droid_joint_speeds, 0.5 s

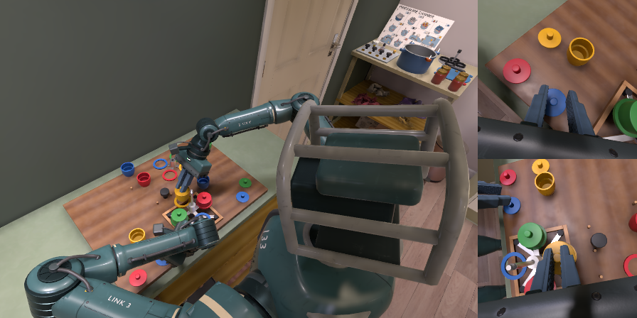R joints 100 29 -105 93 -64 53 -35, 483 -6 139, 0 51 -86, 100 0 0, 10. L joints 89 31 -109 135 48 -104 -45, 378 150 78, 54 30 -78, 49 -87 1, 27. Torso joints 431. Base. Camera 5 315 849, 44 -55 -71, -71 -70 9

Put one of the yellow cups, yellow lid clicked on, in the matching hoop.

[-0.03, -0.01, -0.01, -0.01, -0.02, -0.03, -0.01, 1.00, 0.00, 0.00, 0.00, -0.01, 0.00, 0.00, 0.00, 0.76, 0.000, 0.000, 0.000, 0.000]
